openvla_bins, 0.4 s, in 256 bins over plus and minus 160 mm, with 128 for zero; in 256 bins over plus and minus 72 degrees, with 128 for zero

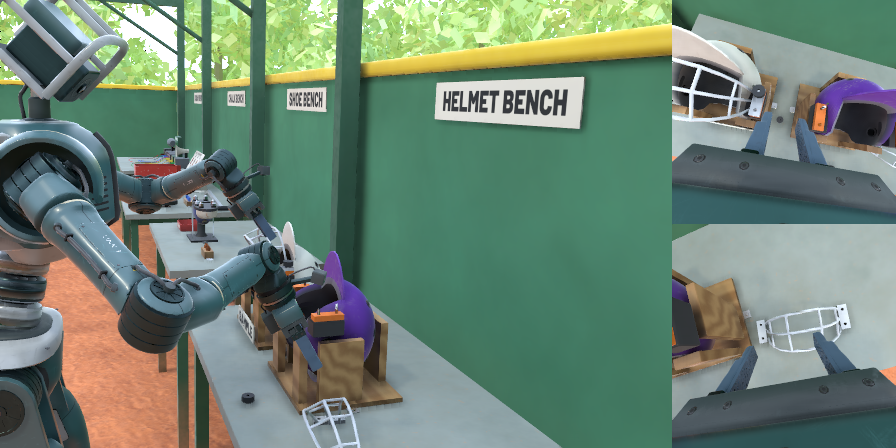R -49 244 1245, 43 86 27, 23 19 -95, 79. L -168 23 1653, 51 79 35, 35 18 -92, 34. Base. Camera 640, 3 -98 -18

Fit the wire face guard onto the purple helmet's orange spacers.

124 160 108 128 130 128 213 113 111 140 128 129 127 78 128 128 128
